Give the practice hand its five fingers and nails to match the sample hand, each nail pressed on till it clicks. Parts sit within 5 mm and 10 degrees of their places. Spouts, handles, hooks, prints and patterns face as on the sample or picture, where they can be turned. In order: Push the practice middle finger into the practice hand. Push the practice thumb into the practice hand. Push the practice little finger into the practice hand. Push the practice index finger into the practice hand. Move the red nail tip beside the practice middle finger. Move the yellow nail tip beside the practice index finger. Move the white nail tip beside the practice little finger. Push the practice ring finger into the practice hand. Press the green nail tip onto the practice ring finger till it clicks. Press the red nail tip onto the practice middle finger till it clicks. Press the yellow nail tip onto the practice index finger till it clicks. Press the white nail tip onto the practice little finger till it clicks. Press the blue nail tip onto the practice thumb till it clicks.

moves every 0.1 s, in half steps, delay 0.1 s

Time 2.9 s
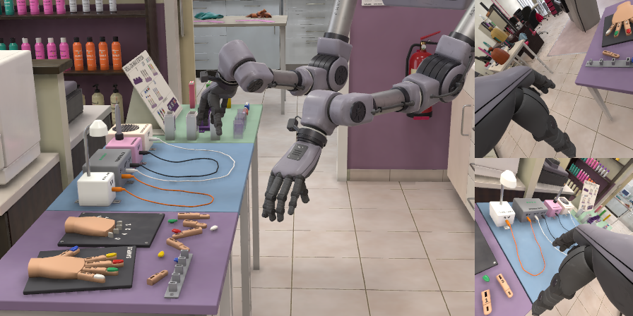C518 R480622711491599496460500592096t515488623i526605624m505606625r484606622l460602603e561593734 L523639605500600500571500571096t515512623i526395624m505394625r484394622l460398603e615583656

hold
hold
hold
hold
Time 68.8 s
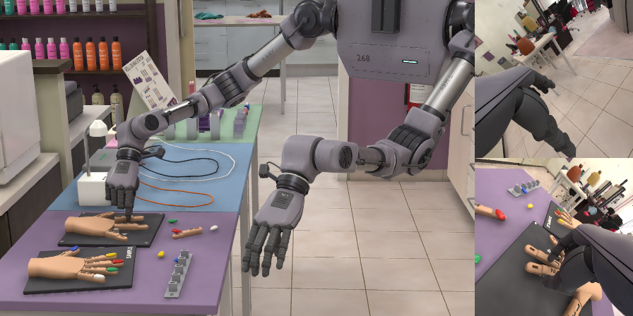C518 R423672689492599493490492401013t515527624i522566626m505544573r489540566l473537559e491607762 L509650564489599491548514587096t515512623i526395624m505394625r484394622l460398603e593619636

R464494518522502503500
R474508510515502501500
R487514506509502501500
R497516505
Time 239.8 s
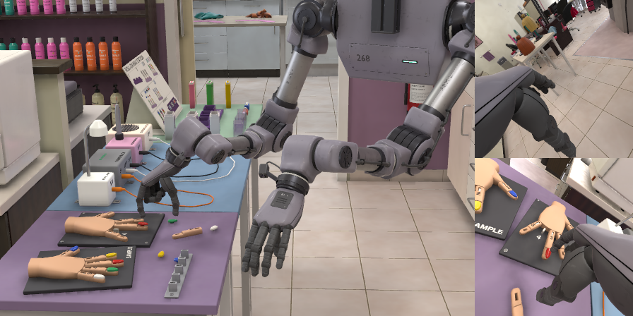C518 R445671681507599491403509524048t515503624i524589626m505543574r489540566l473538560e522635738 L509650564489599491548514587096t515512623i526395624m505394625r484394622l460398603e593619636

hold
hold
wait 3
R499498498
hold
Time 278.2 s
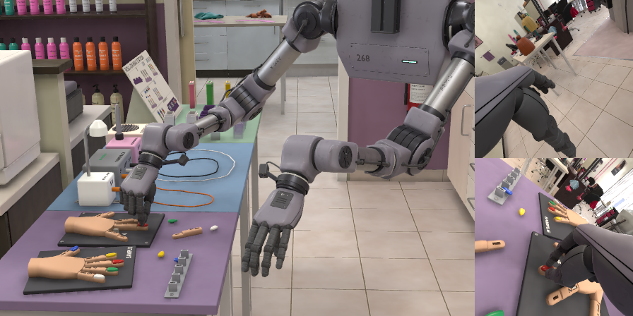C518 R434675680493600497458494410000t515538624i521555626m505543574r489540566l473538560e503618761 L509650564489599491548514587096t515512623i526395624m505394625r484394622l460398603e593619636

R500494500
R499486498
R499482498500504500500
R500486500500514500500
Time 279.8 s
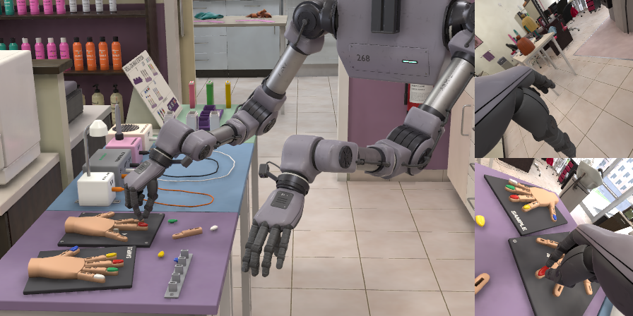C518 R435671680494600500413495452000t515538625i521555626m505543574r489540566l473538560e514628752 L509650564489599491548514587096t515512623i526395624m505394625r484394622l460398603e593619636

R500500500497530499500
R500500500500530500500
R502500499500528500500
R502500499500528500500
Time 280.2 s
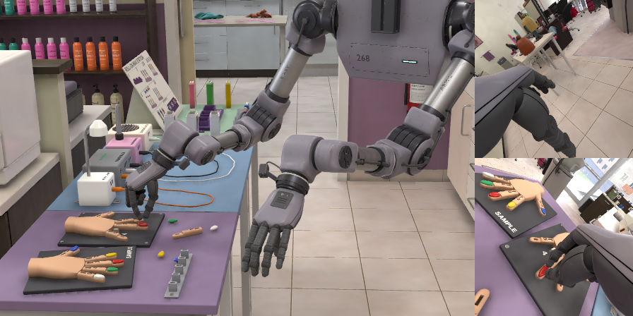C518 R435671680495600500404495472000t515538625i521555626m505543574r489540566l473538560e516631747 L509650564489599491548514587096t515512623i526395624m505394625r484394622l460398603e593619636

R500500500499530498500
R499500498499530498500
R499500498500528500500
R500500500500528500500
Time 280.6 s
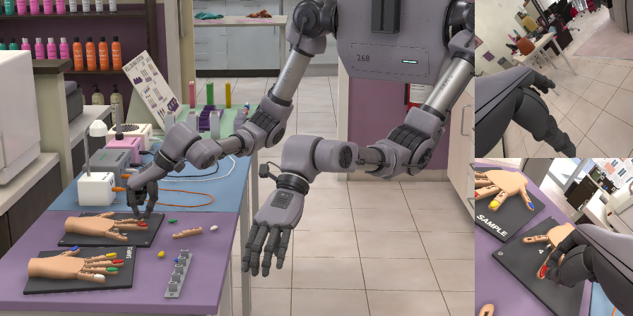C518 R435671680496600500400496494000t515538625i521555626m505543574r489540566l473538560e518633740 L509650564489599491548514587096t515512623i526395624m505394625r484394622l460398603e593619636

R502500499498528501500
R500500500498528501500
R500500500500528500500
R500500500499528498500
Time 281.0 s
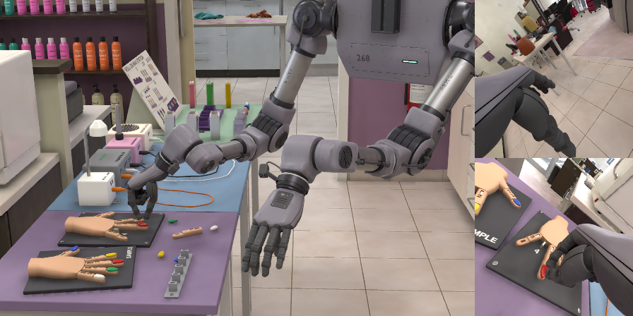C518 R435671680496600500401496516000t515538625i521555626m505543574r489540566l473538560e519634733 L509650564489599491548514587096t515512623i526395624m505394625r484394622l460398603e593619636

R501500497497526499500
R500506500500516500500
R500510500
R500506500500502500500
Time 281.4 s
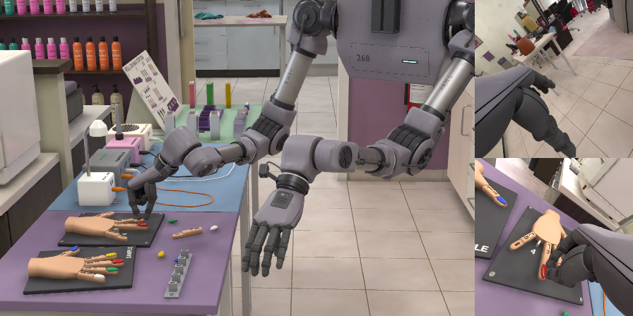C518 R435672680496600500405497531000t515538625i521555626m505543574r489540566l473538560e519635729 L509650564489599491548514587096t515512623i526395624m505394625r484394622l460398603e593619636

hold
R500500500
hold
hold
R500502500
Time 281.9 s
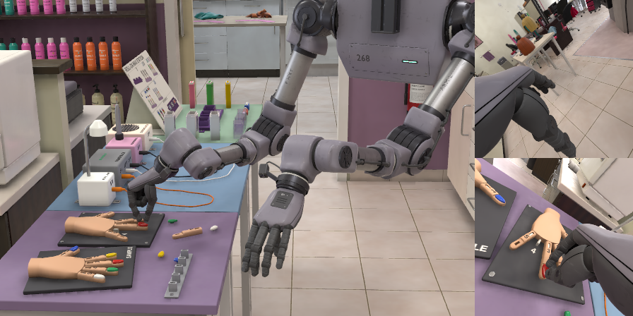C518 R435672680496600500405497532000t515538625i521555626m505543574r489540566l473538560e519635729 L509650564489599491548514587096t515512623i526395624m505394625r484394622l460398603e593619636

R500506500
R500506500
R500506500
R500506500
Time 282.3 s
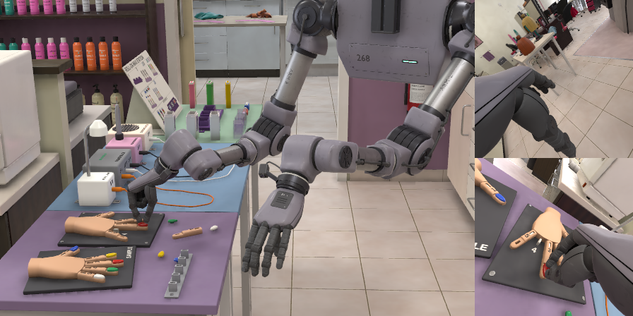C518 R435673680496600500405496531000t515538625i521554626m505543574r489540566l473538560e520635729 L509650564489599491548514587096t515512623i526395624m505394625r484394622l460398603e593619636

R501508502502500499500i500501500
hold
hold
hold
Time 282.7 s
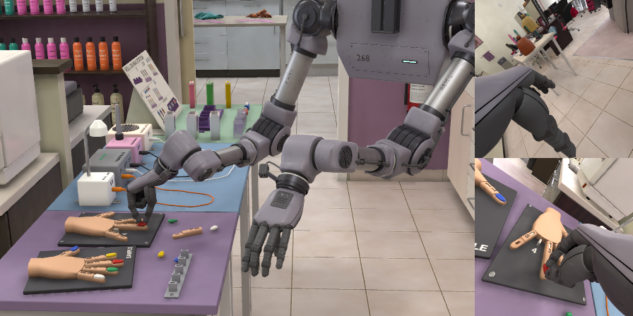C518 R435673680496600500405496531000t515537625i521554625m505543574r489540566l473538560e520635729 L509650564489599491548514587096t515512623i526395624m505394625r484394622l460398603e593619636

R503506501
R503504501
R503502501i500502501
R501500502
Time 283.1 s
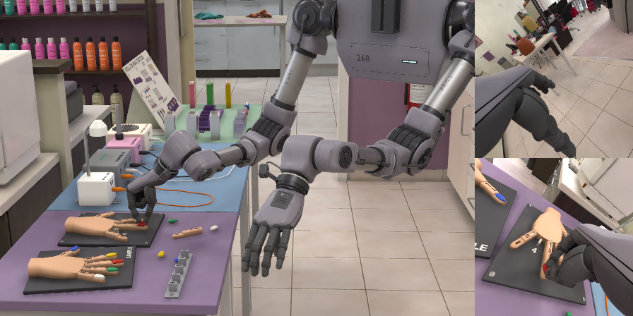C518 R435673680496600500405496531000t515538624i521555626m505543574r489540566l473538560e520635729 L509650564489599491548514587096t515512623i526395624m505394625r484394622l460398603e593619636

R501498502i500501500
R500496500
R498496501499500496500
R494496500499502492500i500499500
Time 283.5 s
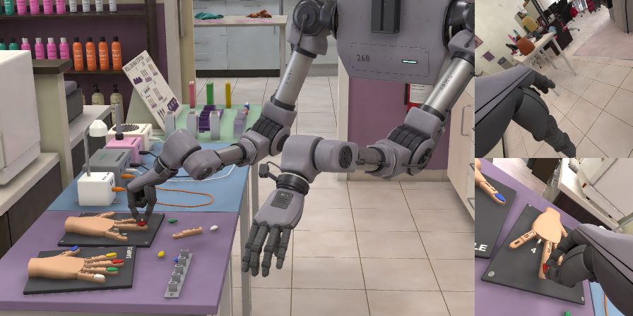C518 R435673680497600500405498531000t515538624i521556626m505543574r489540566l473538560e519634729 L509650564489599491548514587096t515512623i526395624m505394625r484394622l460398603e593619636

R492496501501502489500
R494498500501502489500
R494500500499502490500
R494500502499504490500
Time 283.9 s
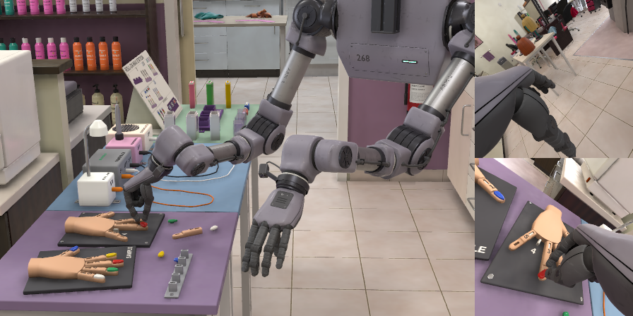C518 R434672680505600500406505533000t515538624i521555626m505543574r489540566l473538560e515633727 L509650564489599491548514587096t515512623i526395624m505394625r484394622l460398603e593619636

R494500502499504490500
R494500500501502489500
R494500500501502489500
R494500500499502490500
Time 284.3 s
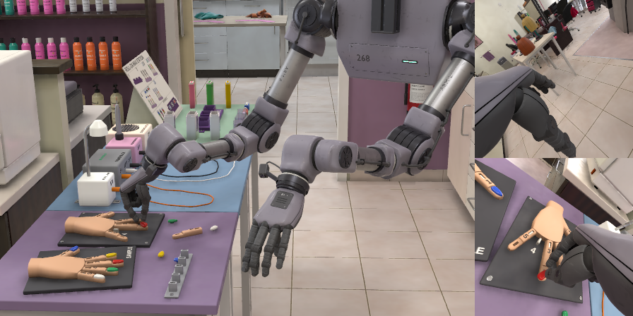C518 R433672680513599500407513535000t515538624i521555626m505543574r489540566l473538560e511631726 L509650564489599491548514587096t515512623i526395624m505394625r484394622l460398603e593619636

R496502501499502492500
R496500501499502492500
hold
hold
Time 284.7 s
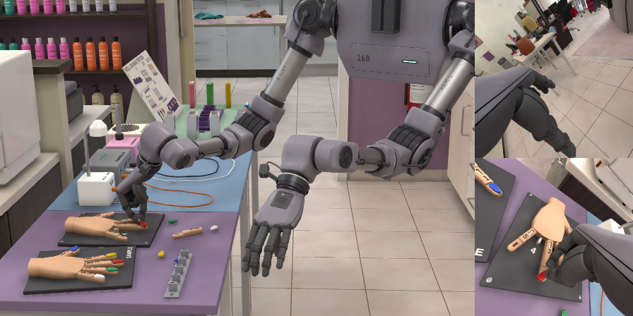C518 R432672680519598499409518536000t515538624i521555626m505543574r489540566l473538560e509629725 L509650564489599491548514587096t515512623i526395624m505394625r484394622l460398603e593619636

hold
hold
hold
R500492500
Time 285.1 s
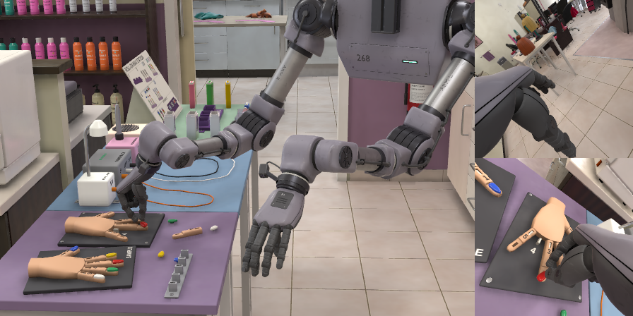C518 R432672680519598499409518536000t515538624i521555626m505543574r489540566l473538560e509629725 L509650564489599491548514587096t515512623i526395624m505394625r484394622l460398603e593619636

R500484500501500502500
R502476499502500512500
R504474499502500520500
R506478500502500525500
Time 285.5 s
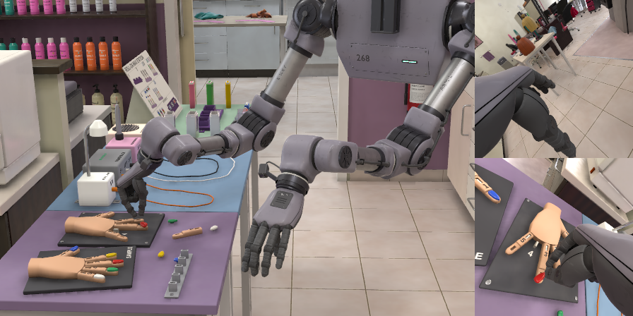C518 R432668680511599500407510537000t515538624i521555626m505543574r489540566l473538560e511630726 L509650564489599491548514587096t515512623i526395624m505394625r484394622l460398603e593619636

R504480501501500523500
R502488499500500513500
hold
R500500500
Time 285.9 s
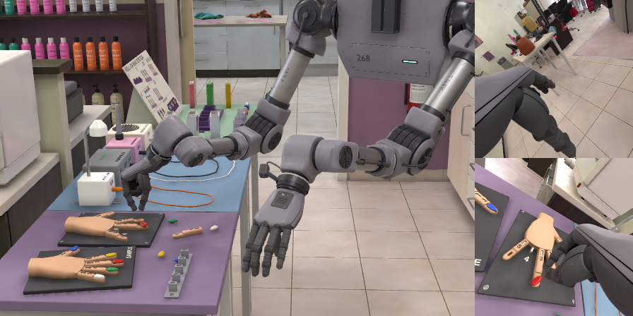C518 R432665680500600500407500536000t515538624i521555626m505543574r489540566l473538560e514632727 L509650564489599491548514587096t515512623i526395624m505394625r484394622l460398603e593619636

hold
hold
Rt500495501i501507502
Rt499480503i502524504
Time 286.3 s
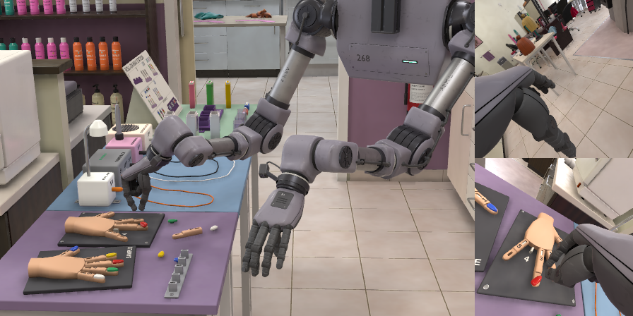C518 R432665680500600500407500536000t515537625i521557626m505543574r489540566l473538560e514632727 L509650564489599491548514587096t515512623i526395624m505394625r484394622l460398603e593619636

Rt500463501i504539501
Rt500458498i504540497
Rt501469496
hold
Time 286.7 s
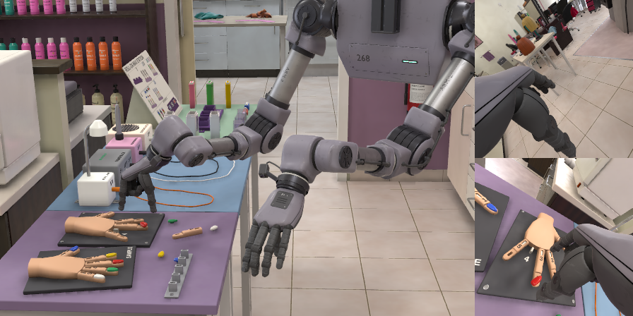C518 R432665680500600500407500536062t515494625i525600626m505543574r489540566l473538560e514632727 L509650564489599491548514587096t515512623i526395624m505394625r484394622l460398603e593619636

Rt500494498
Ri500503499
Rt500501500i500499500
R500500500501496502500t500505501i500495500
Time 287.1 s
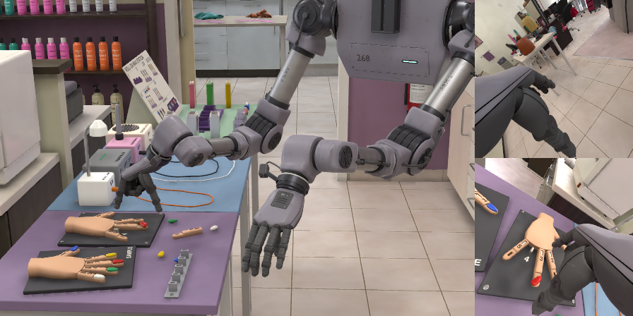C518 R432665680500600500407500536069t515488623i526602625m505543574r489540566l473538560e514632727 L509650564489599491548514587096t515512623i526395624m505394625r484394622l460398603e593619636

R500502500501492502500t500508501i499492500
R503502501500490500500t500510501i500493499
R503502501500490500500t500511500
R500502500500488500500t500511495i500495497
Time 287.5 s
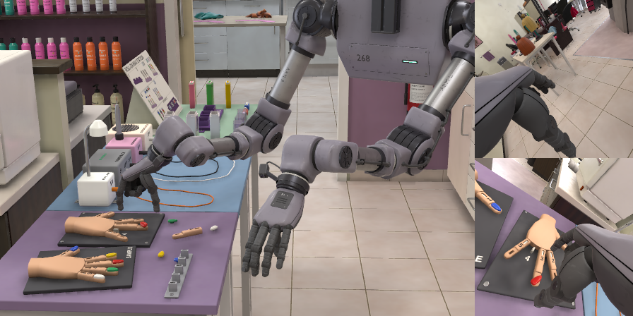C518 R432665680499600500405499530052t515500624i525591626m505543574r489540566l473538560e515633729 L509650564489599491548514587096t515512623i526395624m505394625r484394622l460398603e593619636

R500502500500488500500t500511490i500493493
R501500502500490500500t500510486i499491488
R503500501500490500500t500509489i500490487
R502502499500490500500t500510493i499491491
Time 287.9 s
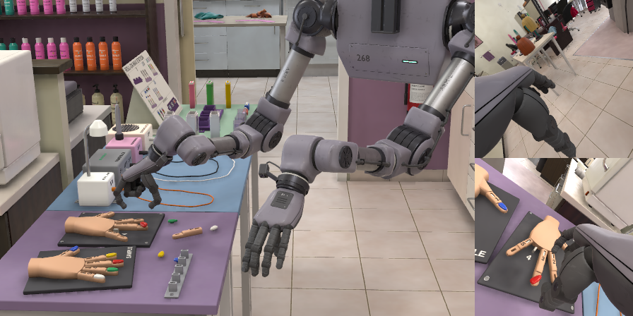C518 R433666681499600500402499522032t516515611i524580614m505543574r489540566l473538560e515632732 L509650564489599491548514587096t515512623i526395624m505394625r484394622l460398603e593619636

R502504499500488500500t500510498i499491496
R500502500500488500500t500507499i499490499
R501500502500490500500i499490500
R501500502500490500500i500495500
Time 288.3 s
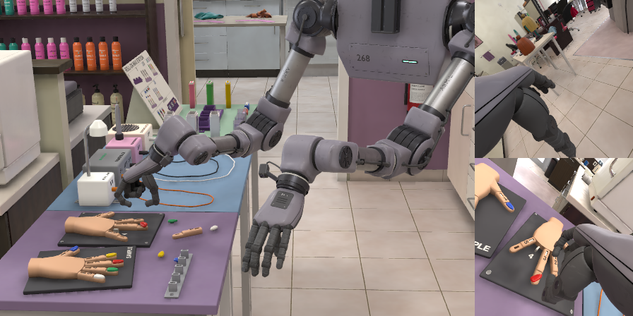C518 R433666681499600501401499514016t516524608i523567610m505543574r489540566l473538560e515632735 L509650564489599491548514587096t515512623i526395624m505394625r484394622l460398603e593619636

R502502499500488500500i500497500
R502502499500488500500t500501500
R503502501500490500500t500503500
R501502502498490501500t500504500i500499500
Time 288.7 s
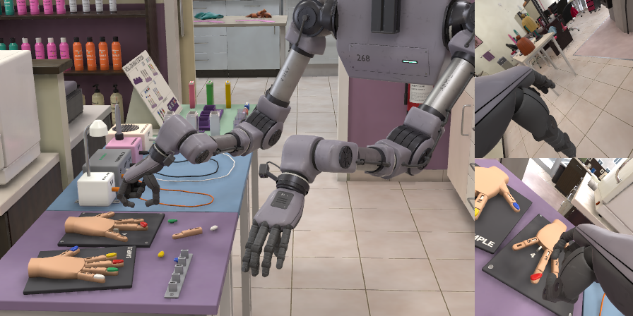C518 R433667681499600501400499505013t516526608i522564610m505543574r489540566l473538560e515632738 L509650564489599491548514587096t515512623i526395624m505394625r484394622l460398603e593619636

R500502500498488501500t500503499i500496498r500500499
R500502500500488500500t499500500i500499500r500501500
R500502500500490500500t500499500i500499500
R503502501500490500500t500501501i500502501r500500501
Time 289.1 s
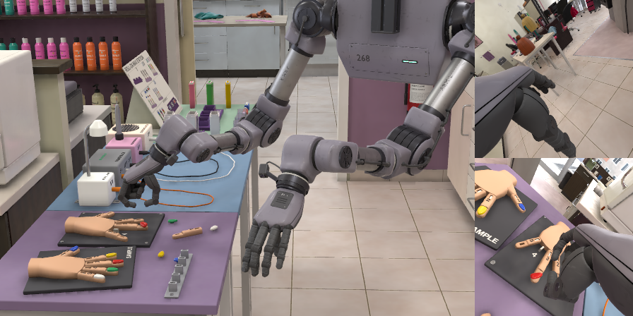C518 R433667681499600500400499497010t515528608i522562609m505543574r489540566l473538560e514631741 L509650564489599491548514587096t515512623i526395624m505394625r484394622l460398603e593619636

R503500501500490500500
R501500502500488500500
R500502500500488500500
R502502499500490500500
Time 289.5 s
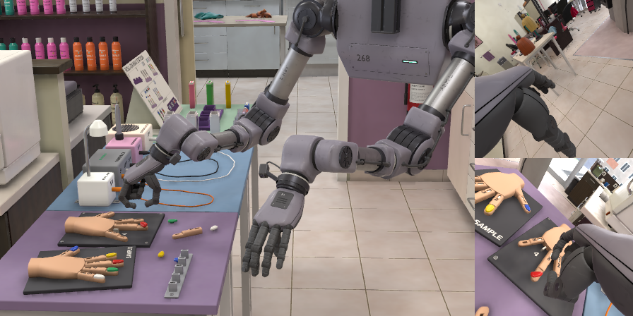C518 R434667681499600500401499488009t516529609i522564610m505543574r489540567l473538560e514631744 L509650564489599491548514587096t515512623i526395624m505394625r484394622l460398603e593619636

R502502499500490500500
R501502502500488500500
R501502502500490500500
R503502501500490500500
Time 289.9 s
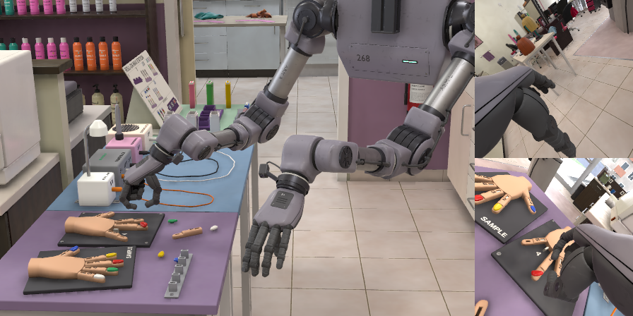C518 R434668681499600500402499480009t516529609i522564610m505543574r489540567l473538560e513630747 L509650564489599491548514587096t515512623i526395624m505394625r484394622l460398603e593619636

R502500499498488501500
R500500500498488501500
R500502500500490500500
R502502499500490500500
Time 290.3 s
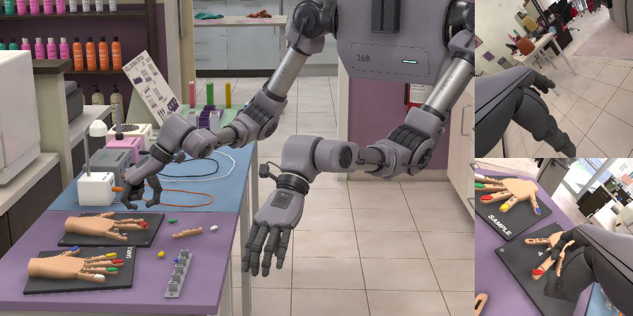C518 R434668681499600500404499472009t516529609i522564610m505543574r489540567l473538560e513629749 L509650564489599491548514587096t515512623i526395624m505394625r484394622l460398603e593619636

R502502499500490500500
R501502502500488500500
R501502502500488500500
R503500501500490500500
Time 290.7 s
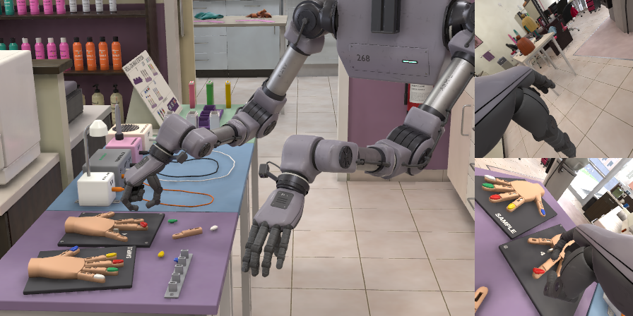C518 R434668681498600500407498464009t516529609i522564610m505543574r489540567l473538560e512627752 L509650564489599491548514587096t515512623i526395624m505394625r484394622l460398603e593619636

R502502499500490500500
R502502499500488500500
R500502500500488500500
R501500502500490500500
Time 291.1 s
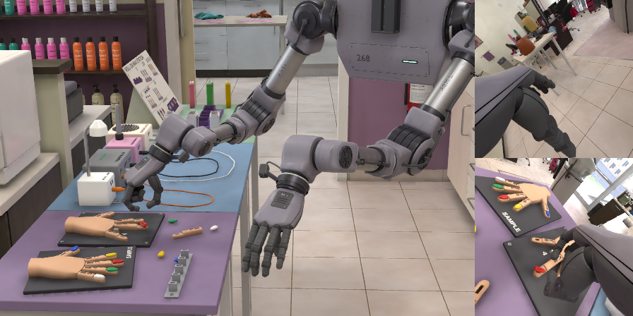C518 R435669681498600500410499456009t516529609i522564610m505543574r489540567l473538560e511626754 L509650564489599491548514587096t515512623i526395624m505394625r484394622l460398603e593619636

R503502501500490500500
R502504499498490501500
R500508500500492500500
R500512500500496500500
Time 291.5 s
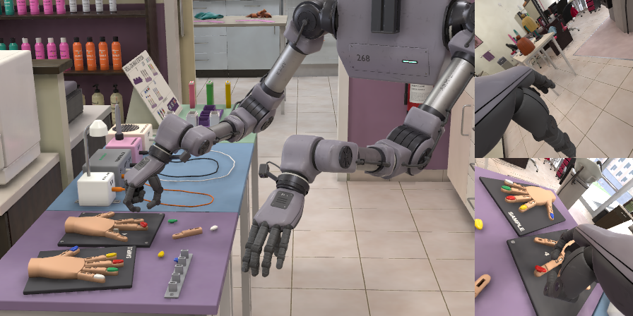C518 R435670681498600500414498450009t516529609i522564610m505543574r489540567l473538560e511625756 L509650564489599491548514587096t515512623i526395624m505394625r484394622l460398603e593619636

R500514500
R501518502
R500516500
R499510498
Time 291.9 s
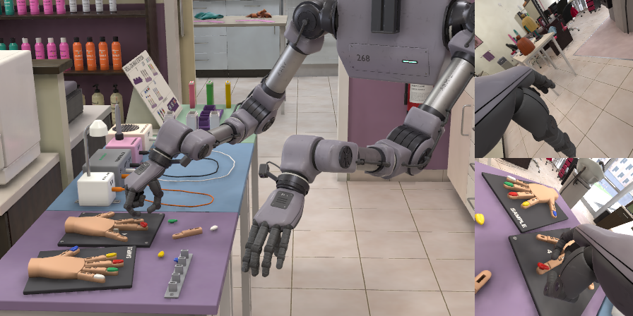C518 R435673681498600499414498449009t516529609i522564610m505543574r489540567l473538560e512626755 L509650564489599491548514587096t515512623i526395624m505394625r484394622l460398603e593619636

hold
hold
hold
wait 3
R493498492492500507500t500499500i500501500
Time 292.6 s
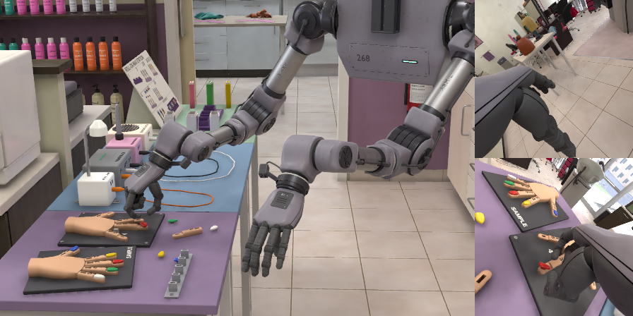C518 R435674681498600499414498449009t516529609i522564610m505543574r489540567l473538560e512627755 L509650564489599491548514587096t515512623i526395624m505394625r484394622l460398603e593619636

R484498484484500516500
R481500479481500519500
R480502477479500519500
R484508484484502516500
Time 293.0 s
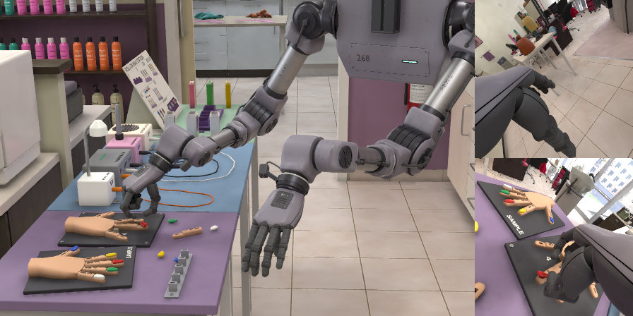C518 R431673677487598488415483450011t516528609i522565610m505543574r489540567l473538560e515628755 L509650564489599491548514587096t515512623i526395624m505394625r484394622l460398603e593619636

R493514492492502509500
R499514496497500503500
R503512501
R504506505
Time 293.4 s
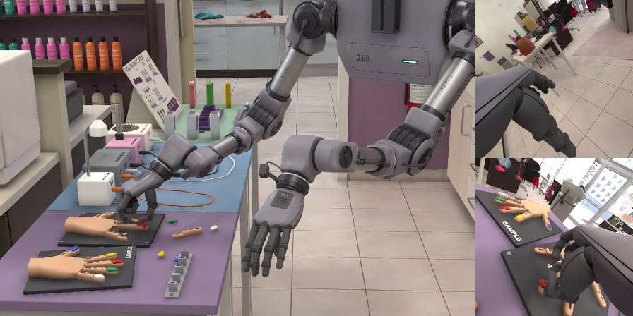C518 R430676675482597482416475452011t516528609i523565610m505543574r489540567l473538560e517629753 L509650564489599491548514587096t515512623i526395624m505394625r484394622l460398603e593619636

R506504506
R506502506
R506502505t500499500
R503502503
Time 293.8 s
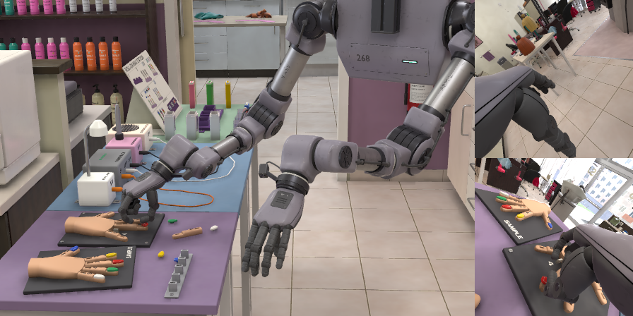C518 R431676676482597482416476452010t516529608i523565610m505543574r489540567l473538560e517629755 L509650564489599491548514587096t515512623i526395624m505394625r484394622l460398603e593619636

hold
Rt499499500
hold
hold
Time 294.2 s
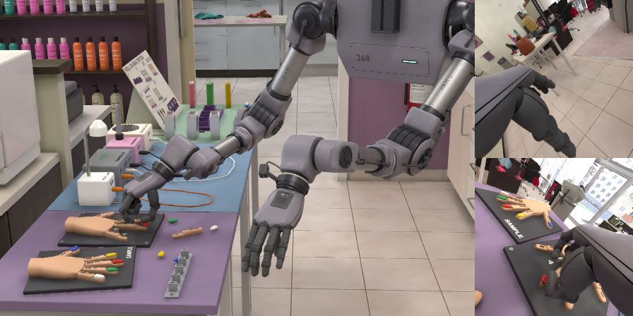C518 R431676677482597482416476452010t516529608i523565610m505543574r489540567l473538560e517629755 L509650564489599491548514587096t515512623i526395624m505394625r484394622l460398603e593619636

R500498500t499498501
R500494500
R503490503503500497500t500499501
R506490506508500493500t501501500
